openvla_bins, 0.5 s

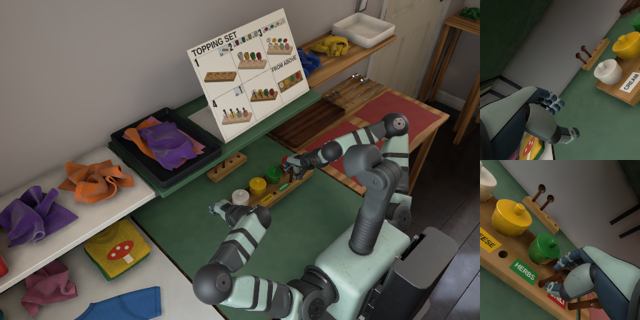R 197 53 1535, -7 67 74, -58 -63 52, 23, tips 13 21 104, 17 57 105, 3 57 105, -11 58 102. L -52 190 1304, -14 56 81, 59 71 -39, 45, tips 13 -11 105, 18 -68 105, 3 -68 105, -10 -69 102. Base. Camera 1165, -1 -73 -69

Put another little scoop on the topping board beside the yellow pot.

127 103 105 128 128 128 112 128 125 128 128 131 128 128 131 128 128 130 128 128 128 128 128 128 128 140 128 128 128 128 128 128 128 128 128 128 128 128 128 128 128
